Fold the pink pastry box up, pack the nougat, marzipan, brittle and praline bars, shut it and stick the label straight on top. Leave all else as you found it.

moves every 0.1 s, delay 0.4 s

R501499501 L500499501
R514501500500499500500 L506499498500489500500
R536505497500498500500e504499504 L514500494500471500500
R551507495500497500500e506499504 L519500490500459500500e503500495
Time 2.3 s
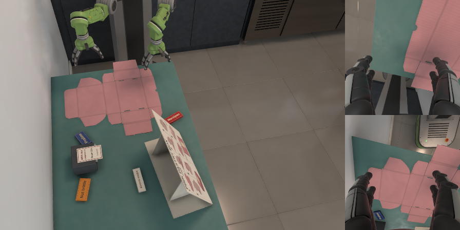C553 R397811578500600500589500546126t518426647i518574647m482574647r482426647e419772648 L490822587500600500411500454126t518574647i518426647m482426647r482574647e503776661

R555507494500497500500e503499501 L521500489499456500500e507501489
R555507494499497500500 L521500489500456500500
R554507495499497499500 L520499490500457500500
R553507494499497499500 L519498490499457499500
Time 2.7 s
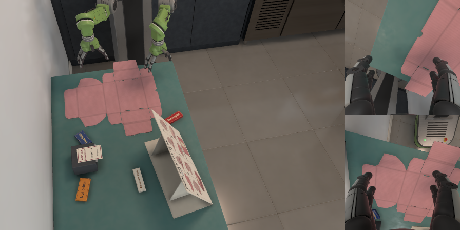C553 R407812576500600501588500548126t518426647i518574647m482574647r482426647e420772648 L494822585500600500428500431126t518574647i518426647m482426647r482574647e503776660

R553507495500497499500 L520500490500457499500
R554507495500497499500 L520500489500457500500
R555507494500497498500 L520500489499456500500
R554507494499497498500 L520500490499456500500
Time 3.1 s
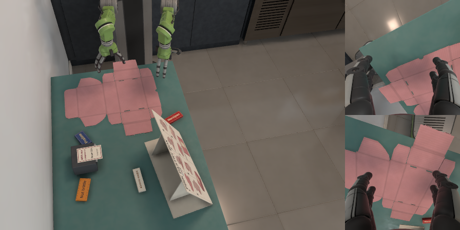C553 R430816572499600500586501552126t518426647i518574647m482574647r482426647e422773647 L503822579500600500486500401126t518574647i518426647m482426647r482574647e506776655

R554507494499497499500 L521499490500457500500
R554507495499497499500 L520499490500457499500
R554506495499497499500 L520499490500456499500
R540504496 L519500490499457500500
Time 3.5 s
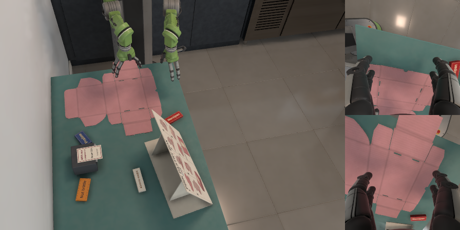C553 R453819569499600501583500555126t518426647i518574647m482574647r482426647e427776639 L511823573500600500550500413126t518574647i518426647m482426647r482574647e509775650

R518501498 L520499489499457500500
L520499490499456499500
L519498490499456499500
R499499501500499499500 L518499490500457500500
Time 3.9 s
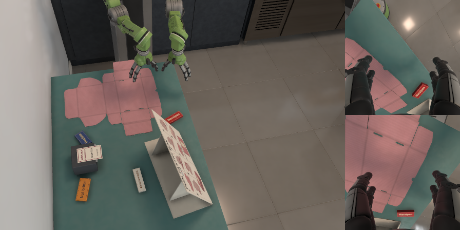C553 R476823565499600500581501559126t518426647i518574647m482574647r482426647e436777631 L520823568500600501592500461126t518574647i518426647m482426647r482574647e513773644

R500499501 L519499490500457500500
L515500493499468500500
L507499497499486500500
L502499501
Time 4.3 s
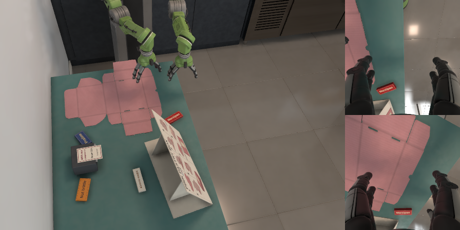C553 R478823565500600500581500559126t518426647i518574647m482574647r482426647e438777629 L528823563500600500597500526126t518574647i518426647m482426647r482574647e517770639

L499499502499500499500
L499499502
L500499502500500500500
hold
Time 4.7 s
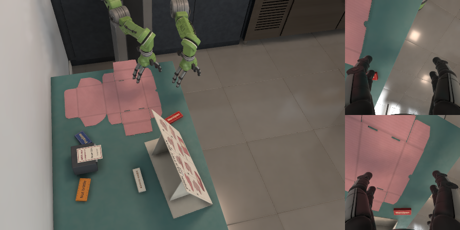C553 R478823565500600500580500560126t518426647i518574647m482574647r482426647e438777629 L533823559499600501580500559126t518574647i518426647m482426647r482574647e520766635

L500499501 B500500499
B500499490
B500496474
B500494458
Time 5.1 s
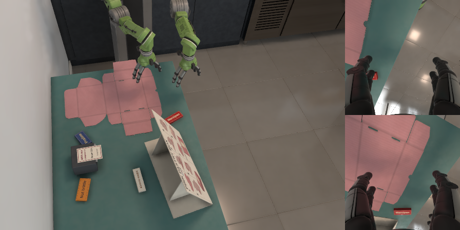C553 R478823565500600500580500560126t518426647i518574647m482574647r482426647e438777629 L533823560500600500580500559126t518574647i518426647m482426647r482574647e520766636

B499492445
B499491436
B499490433
B499490435
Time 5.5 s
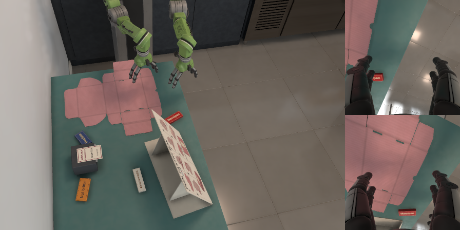C553 R471823563500600500583501555126t518426647i518574647m482574647r482426647e435777629 L526823556499600500583500555126t518574647i518426647m482426647r482574647e517766633

B499492441
B500494452
B500495466
B500497483
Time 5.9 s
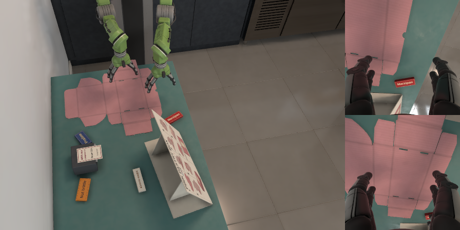C553 R441823561500600500592500538126t518426647i518574647m482574647r482426647e420777633 L493823543500600500592500538126t518574647i518426647m482426647r482574647e501766622

hold
hold
hold
hold
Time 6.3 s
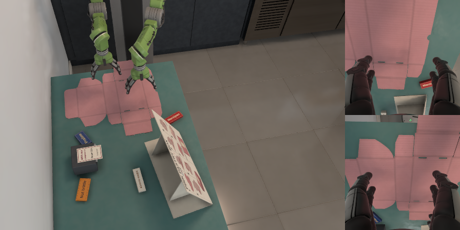C553 R421823564500600500597500526126t518426647i518574647m482574647r482426647e408777638 L470823539500600500597500526126t518574647i518426647m482426647r482574647e487766615

hold
hold
R500502501e500503498 L500502501e500501499
R501509501e500510498 L501509501e500508499
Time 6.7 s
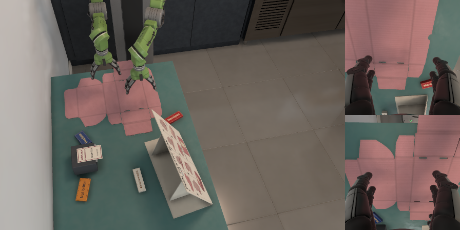C553 R422823564500600500597500526126t518426647i518574647m482574647r482426647e408777638 L471823539500600500597500526126t518574647i518426647m482426647r482574647e486766614

R501517501e500517498 L501517502e500516499
R500523501e500522499 L501523502e500520499
R500526501e500523499 L500525501e500520499
R500523501e500522499 L500523501e500520499
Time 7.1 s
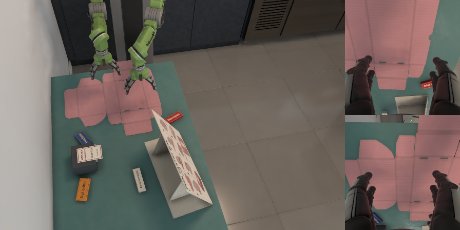C553 R421824564500600500597500526126t518426647i518574647m482574647r482426647e408778638 L470824539500600500597500526126t518574647i518426647m482426647r482574647e486767614

R501519501e500520498 L500519501e500520499
R500519501e500521498 L501519501e500520499
R500518502e500520498 L501518501e500520498
R501511501e500516498 L501511501e500517498
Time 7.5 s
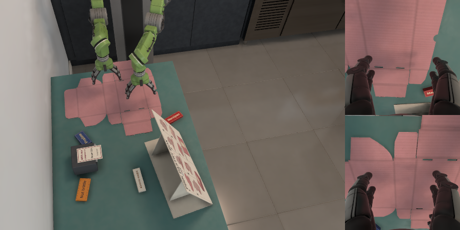C553 R421835564500600500597500526126t518426647i518574647m482574647r482426647e408787638 L471835539500600501597500526126t518574647i518426647m482426647r482574647e486775615

hold
hold
L500499502
hold
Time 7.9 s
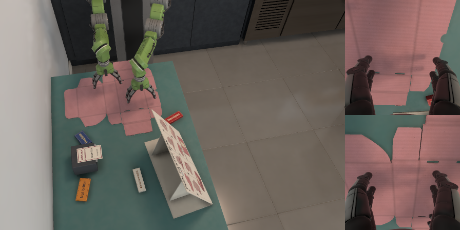C553 R421843564500600500597500526126t518426647i518574647m482574647r482426647e408796638 L471843539500600500597500526126t518574647i518426647m482426647r482574647e486784614

R500500501
R500504501 L500503501
R500513501 L498513501
R500519501 L497519502499499501500
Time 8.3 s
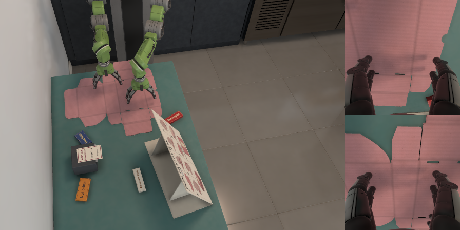C553 R421843564500600500597500526126t518426647i518574647m482574647r482426647e408797638 L471843539500600500597500526126t518574647i518426647m482426647r482574647e486787614

R501518501 L498518502
R501513501 L500512501499500500500
L500505501
R499503502500499500500 L501504504500499500500
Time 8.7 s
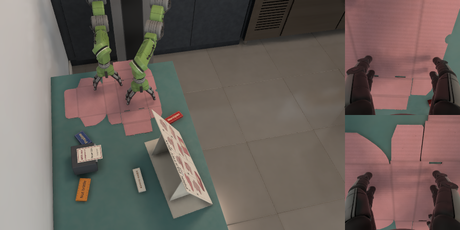C553 R421847564500600500597500526126t518426647i518574647m482574647r482426647e408799638 L470847539500600501597500526126t518574647i518426647m482426647r482574647e486787614

R497503503500497500500 L501504509501497500500
R495503504500494500500 L501504515501494500500
R493503506500491500500 L500503522500492500500
R493503507501489500500 L500503527500490500500i500502501r500499501
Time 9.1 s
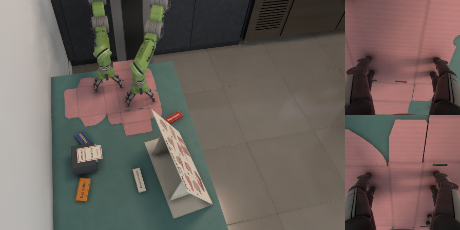C553 R422851564500600500596500526126t518426647i518574646m482574647r482426647e408801638 L469851539500600499596501527126t518575646i518426646m482426647r482575646e486788615

R492503506501487500500i500498501 L501503529501487501500t501499501m500502501
R493503503500486500500 L501504529501486501500t501498501r500498501
R495503501500485500500i500497501m500498501 L501504529501485500500i500502501
R496503500501484500500 L501504529501485500500
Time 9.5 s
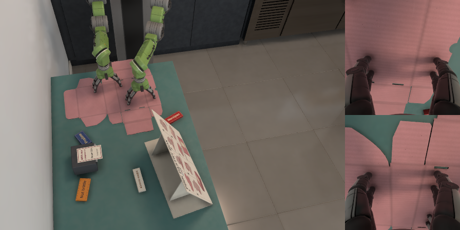C553 R420851565500600499593500536126t519426647i518575646m482575646r482426647e407801640 L470851545500600499593500536126t518575646i518425646m482425646r482575646e486793620

R497503499501484501500 L501504528501484501500i500502501r500499500
R499503497500484501500i500497501 L501504527501484501500i500503501
R501503495500484500500r500501501 L502504526501484501500
R503503494500484500500i500496502 L502504524501484501500i500503501
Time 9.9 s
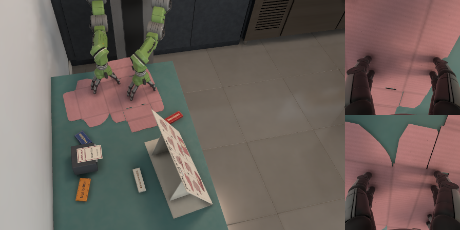C553 R417851565500600499584500554126t519426646i518575646m482575646r482425646e406801641 L470851556500600499584500554126t518574647i518425646m482426647r482574647e488801630

R505503493500484500500m500497501r500502501 L502504523501484500500
R507503492500485500500 L502504522500484500500
R509503492500485500500 L502504521500484501500m500501500r500501500
R510503491500484500500t499501500m500497501 L502504520500484501500
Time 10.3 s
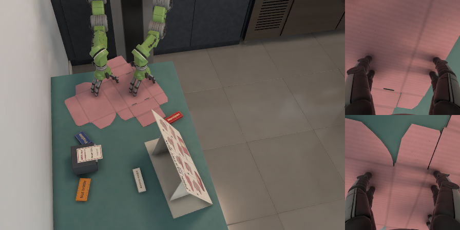C553 R417851563500600500570500572126t519426646i518575646m482575646r482425647e406799639 L471850567500600499570501572126t518574647i518426647m482426647r482573647e489806639

R512503491500484500500m500497501 L502504519500485500500
R514503490500484500500r500502500 L502504519500485500500
R515503490500484500500t499501501i500496502m500497501 L502504518500484501500t500499500r500501499
R517503491500484500500 L502504517500484501500
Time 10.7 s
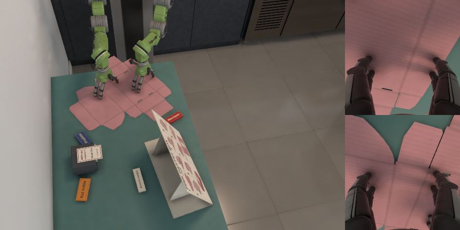C553 R420851560500600500552500585126t519426646i518575647m482575646r482426647e407798636 L472850575500600499552501586126t518574647i518426647m482426647r482573647e491810646

R518503491500484500500i500495501 L503504516500484500500
R519503491500485500500i500495501 L503504515500484500500i500501500
R521503491499485500500 L502504515500484500500
R521503492500485500500t501500500r500500501 L502504514500484500500r500501500
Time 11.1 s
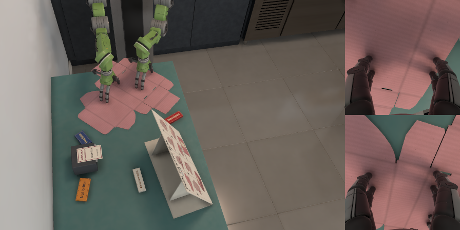C553 R426851555500600500531500595126t518426647i518575647m482574646r482426646e410795630 L473851582500600499531501595126t518574646i518427647m482426646r482574647e492812651

R521503493500485500500 L502504513500485500500t501498501
R521503495500486499500 L502504512500486500500
R520503496500487499500 L501503511500487500500
R517503497500489500500i500498501 L501503510500489500500
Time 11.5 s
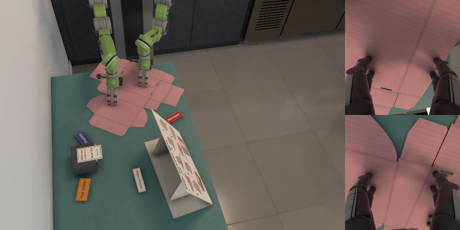C553 R434851550500600500509500600126t518426647i518573646m482574646r482427646e414793625 L474851587500600500509500600126t518575646i518426646m482426646r482574646e493814656

R514503498500491500500t499500500 L501503508500491500500m500501501
R510503499500494500500 L501504506500493499500t501498501
R505503501r500501500 Li500501501
Lt501497501
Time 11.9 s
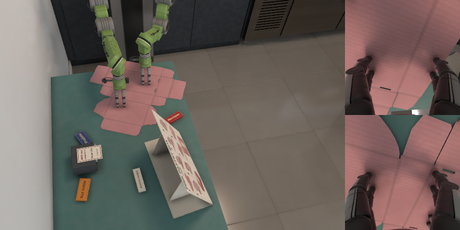C553 R442851547500600500489500599126t519426647i518573647m482574646r482426647e418790621 L474851591500600500490500599126t518574646i518426646m482425646r482574646e494815660

Lm500502501
Ri500498502m500498502 Lr500501500
R500503500r500501500 L499504501
R498503496500499499500 L496504498500498500500m500503501
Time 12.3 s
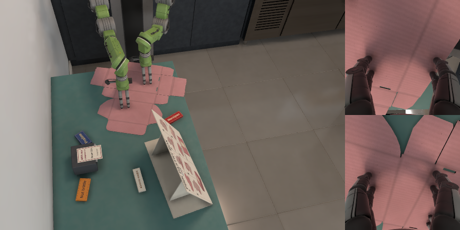C553 R446851546500600500483500598126t518426647i518573647m482574646r482426647e420788619 L475851592500600500483500599126t519574646i518426646m482425646r482574646e494815661

R495504491500498500500t500501500i500498501 L492503493500497500500
R492504486500497500500m500497501 L489504489500497500500
R491504483500497500500r500499500 L487504487500497500500r500499501
R491503483499497500500 L487503487500496500500t500496502r500497501
R491503485499497500500i500496501 L488503487500497500500m500501500
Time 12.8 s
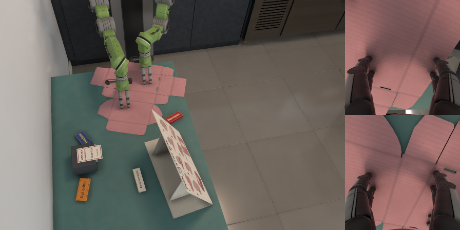C553 R446851546500600500482500598126t518426647i518575647m482575647r482427647e420788618 L474851592500600500482500598126t519575646i518426647m482426647r482575646e494815660

R492503487i500496500m500497500 L489503489500498500500t500495502
R494503491500499500500t500499500 L492503493500498500500t500495502r500496502
R496503496m500496500 L496503497r500496502
Lt500495502m500500501
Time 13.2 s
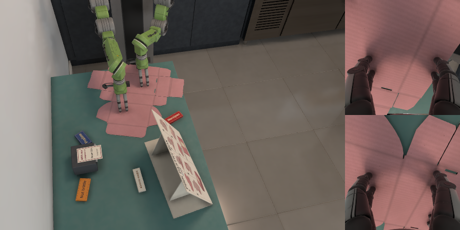C553 R443851539500600500478500597126t518427647i518575647m482574647r482426647e420785612 L469851586500600500478501598126t519575646i518426647m482427647r482577646e492814655

Rm500498501 Lm500500501r500496502
Rt501500500i500499501 Lm500499500r500495501
R498499501t501505500i500494500m500494500r500505500 L500500501t500493501i500505500m500504500r500493501
R497489502t500511500i500489500m500488500r500511500 L502490500t500489500i500510500m500510499r500489500
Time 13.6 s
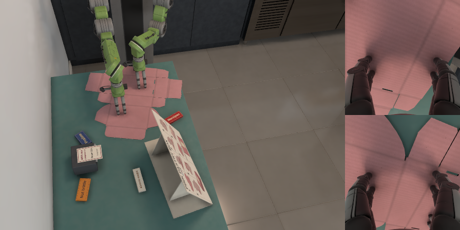C553 R440851535500600500476500597126t518426647i518573646m482573646r482425646e419782608 L466851583500600500476500597126t518575646i518426647m482427647r482576646e490813651

R497479504t500512500i500488500m500488500r500512500 L503481499t500489500i500512500m500511500r500488500
R498473505t500510500i500489500m500489500r500511500 L503475500t500492499i500511499m500510499r500490499
R494472512t500507500i500489500m500489500r500511500 L509471499t500494499i500511499m500511499r500490499
R487469524t500506500i500489500m500489500r500512500 L522467494t500494500i500511500m500511500r500489500
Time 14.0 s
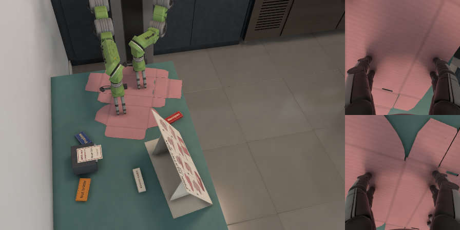C553 R440850535500600500476500597126t519426647i518572647m482572647r482426647e419782609 L466850583500600500475500597126t518573647i518427647m482427647r482573647e490813651

R481468533t500506500i500489500m500489500r500511500 L532466489t500494500i500512500m500512500r500488500
R479468536t500507500i500489500m500488500r500512500 L536466487t500493500i500513500m500512500r500488500
R482475529t500508500i500488500m500488500r500512500 L529473489t500493500i500512500m500512500r500488500
R491487515t500508500i500488500m500488500r500512500e495491510 L515486495t500492500i500512500m500512500r500488500
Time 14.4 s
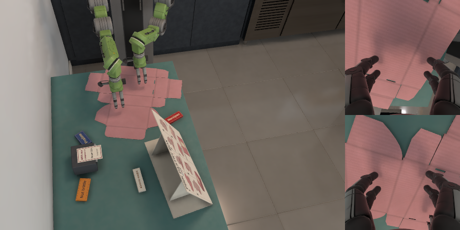C553 R438840537500600500476500597100t519440647i518557647m482557647r482441647e418781612 L468841582500600500475500597102t518560647i518442647m482441647r482558647e490806650

Rt500509500i500488500m500488500r500512500 Lt500492500i500512500m500512500r500488500
Rt500509500i500488500m500488500r500512500 Lt500491500i500512500m500512500r500488500
Rt500509500i500488500m500488500r500512500 Lt500491500i500512500m500512500r500488500
Rt500510500i500488500m500488500r500512500 Lt500490500i500512500m500512500r500488500
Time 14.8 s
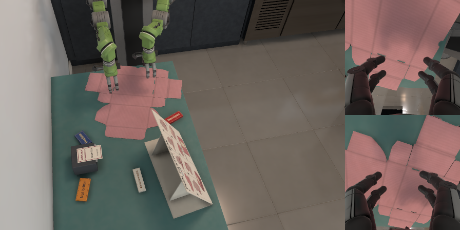C553 R431827551501600499476502597079t519449647i518543647m482543647r482455647e413782625 L482828576500600500475500597080t518552647i518456646m482455647r482544647e494793647

Rt500512500i500487500m500487500r500512500 Lt500488500i500512500m500512500r500488500
R499499503t500512500i500488500m500489500r500513500 L499498502t500488500i500512500m500512500r500488500
R499499503t500513500i500494500m500494500r500506500 Lt500488500i500505500m500505500r500495500
Rt500513500i500496500m500496500r500506500 Lt500488500i500505500m500505500r500495500
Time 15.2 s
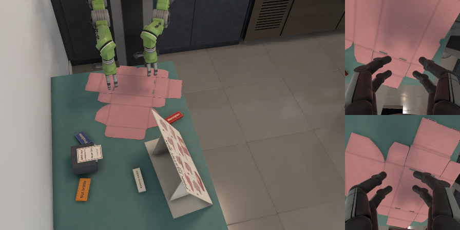C553 R431827551500600500476500597054t519460647i518530647m482529647r482469647e412780625 L483827576500600500475500597056t518541647i518470647m482469647r482531647e494792647

Rt500507499i500493498m500493498r500507498 Lt500488500i500503500m500504500r500497500
Rt500515494i500476489m500476489r500525489 Lt500491497i500516494m500517494r500483494
Rt500504500i500500499m500500499r500501500 Lt500498500i500502500m500502500r500498500
Rt500507498i500494497m500494497r500506497 Lt500497499i500503499m500503499r500497499
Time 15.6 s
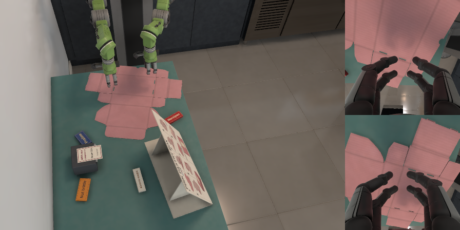C553 R430827552500600500476500597026t519474647i518516647m482516647r482483647e412780626 L482827576500600500475500597029t518527647i518483647m482482647r482518647e494792647

Rt500497503i500512505m500509503r500492503 L501500502t500489496i500511495m500511495r500490495
L503501501500501499500t500498500i500496501m500496501r500504501
Rm500507503 L507502500499502497500
L510503499499504496500t500505503m500492503
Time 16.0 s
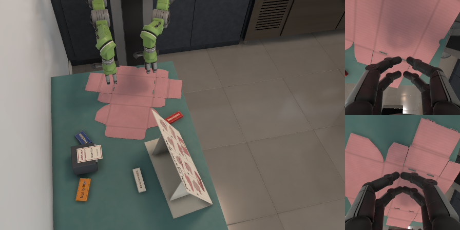C553 R430827552500600500476500597000t518488644i518502642m482506643r482494643e412780625 L482827576500600500475500597008t518515645i518492644m482492644r482508644e494792647

L513505499499505495500i500495502
L517506498498506493500
L521507497498508491500
L524508497499510490500
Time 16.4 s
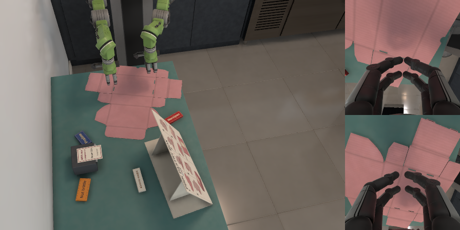C553 R430827552500600500476500597011t519486647i518513646m482514646r482487646e412780625 L484827576502600499477501597006t518512645i518490645m482490645r482511645e494792647

L527507496498511489500
L529507494498512487500
L530507493498513486500
L532507492498514485500
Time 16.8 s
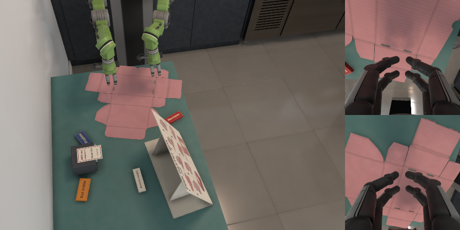C553 R430827552500600500476500597012t519485647i518514646m482514647r482486646e412780625 L491830574512599496487505599013t518514647i518486647m482486646r482514646e495795648

L534506491498516484500
L534504489499518483500
L534503488499519481500
L532501486499520480500
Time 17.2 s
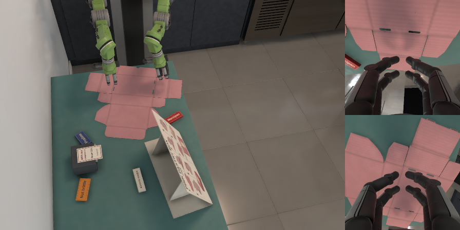C553 R430827552500600500476500597013t519485647i518514646m482514647r482486646e412780625 L504833571528595490506509599013t518514647i518485647m482486646r482514646e496798649

L530500485499521480500
L528498484499522479500
L525497483499523478500
L521496481500524477500
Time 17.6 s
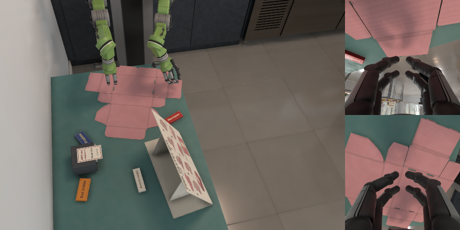C553 R430827552500600500476500597013t519485647i518514646m482514647r482486646e412780625 L520835565547586478533506594013t518514647i518485647m482486646r482514646e497803652

L516496481500525477500
L510495481500526476500
L503495482500527475500
L497495482500527475500
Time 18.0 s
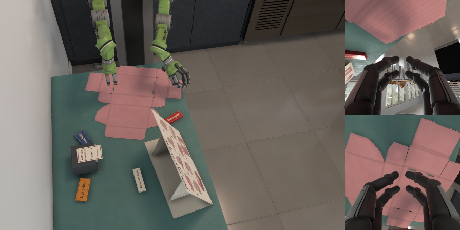C553 R430827552500600500476500597013t519485647i518514646m482514647r482486646e412780625 L532835556560569459562492578013t518514647i518485647m482486646r482514646e499807657

L491495484499528475500
L484494484498528474500
L477493484497528474500
L468491483496528474500
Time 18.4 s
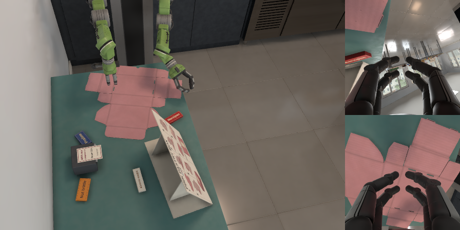C553 R430827552500600500476500597013t519485647i518514646m482514647r482486646e412780625 L537832547561547436579466551013t518514647i518485647m482486646r482514646e500810664

L460490482495529474500
L452492481495531475500
L444493481495532476500
L439496483495533477500e502480483
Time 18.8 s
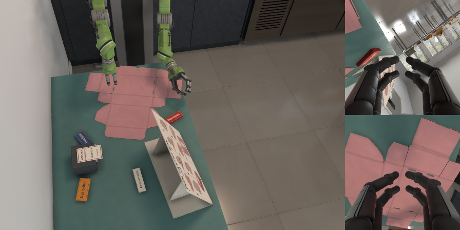C553 R430827552500600500476500597013t519485647i518514646m482514647r482486646e412780625 L530829539544525414575437520013t518514647i518485647m482486646r482514646e500812670

L434501487497535478500e502490480
L428509491501539477500
L439511498503536479500
L454510505503533482500
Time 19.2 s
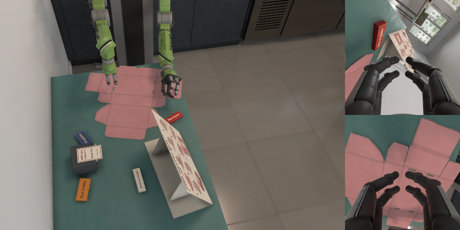C553 R430827552500600500476500597013t519485647i518514646m482514647r482486646e412780625 L509825530508507401550414498013t518514647i518485647m482486646r482514646e500808669

L467509510504531483500
L480507514504528483500
L494504517504525484500
L506501518504523484500
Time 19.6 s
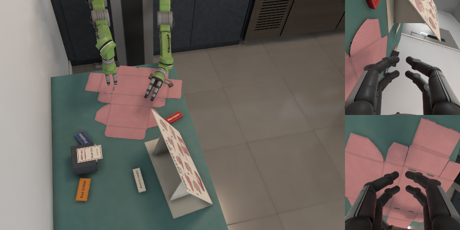C553 R430827552500600500476500597013t519485647i518514646m482514647r482486646e412780625 L481827527462509408516403484013t518514647i518485647m482486646r482514646e501804660

L515499519505521485500
L523499521505519485500
L529499522505517485500
L534499523505515485500
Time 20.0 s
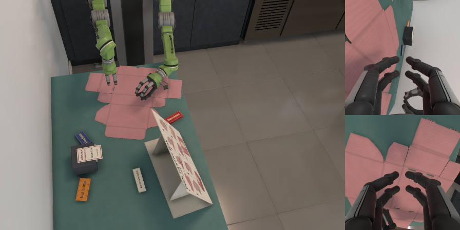C553 R430827552500600500476500597013t519485647i518514646m482514647r482486646e412780625 L471831533433526430484403480013t518514647i518485647m482486646r482514646e503800652

L537499523505514485500
L539499524506513485500
L539499524506511485500
L539499524507510485500
